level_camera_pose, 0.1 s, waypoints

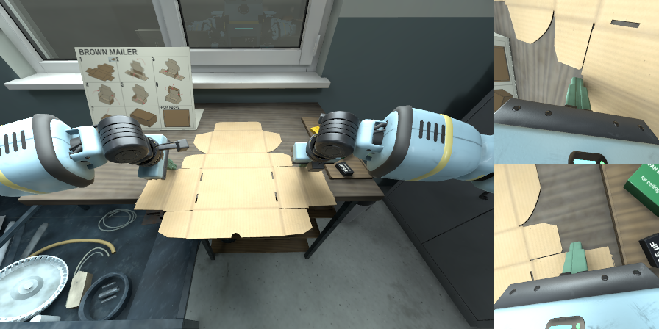R 179 373 376, 0 87 49, 100 0 -1, 0. L -238 372 363, 0 87 50, 1 50 -87, 0. Base. Head 0 45. Camera 1148, 0 71 71, 100 0 0
R545593344500587549600500499000 L440593341500587550501550413000 B500500500 E500500

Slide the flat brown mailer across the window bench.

R545594343500588548600501499000 L440594340499587549500549413000 E497499
